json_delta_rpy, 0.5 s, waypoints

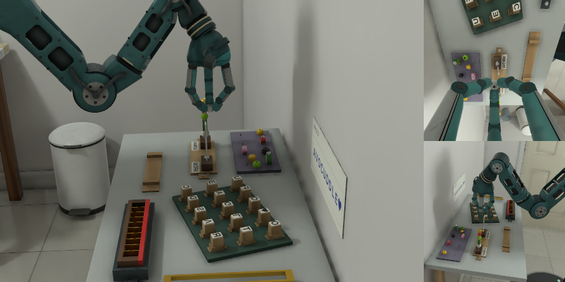R 515 74 156, -1 0 -100, -89 45 0, 12, tips 0 -15 152, 13 7 152, -12 7 152. Base. Camera 553 -1157 601, -3 92 -40, 100 2 -3

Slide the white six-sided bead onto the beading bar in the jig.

{"arm": {"position": {"x": 0.9, "y": 2.0, "z": -1.4}, "rotation": {"roll": 0.0, "pitch": -0.1, "yaw": 0.0}, "grip": 0.00, "thumb": {"thumb_x": 0.0, "thumb_y": 6.4, "thumb_z": -2.7}, "index": {"index_x": -8.3, "index_y": -4.6, "index_z": -4.6}, "middle": {"middle_x": 8.1, "middle_y": -4.5, "middle_z": -4.5}}, "base": {"forward": -13.5, "left": 0.1, "turn_left": -1.4}}
